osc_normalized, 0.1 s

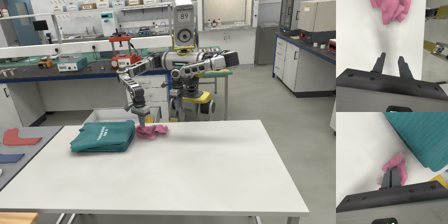R 511 -79 907, 1 0 -100, -18 -98 0, 2. L 383 107 990, 0 0 -100, -100 4 0, 36. Base. Camera 1541 699 1571, -78 -45 -42, -46 88 -8

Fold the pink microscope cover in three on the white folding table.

[-0.011, -0.022, 0.016, 0.001, -0.001, 0.101, 1.00, 0.016, -0.018, -0.008, 0.000, 0.000, 0.000, 0.35, 0.000, 0.000, 0.000]
